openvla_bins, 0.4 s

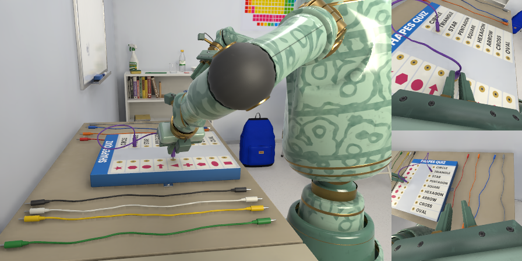R 1 -211 1289, -59 78 -19, -55 -21 81, 22. L -60 51 912, -24 47 85, 95 -8 31, 11. Base. Camera 359, 1 -97 -26

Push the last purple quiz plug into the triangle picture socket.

128 128 128 128 128 128 50 128 135 130 128 128 128 1 128 128 128
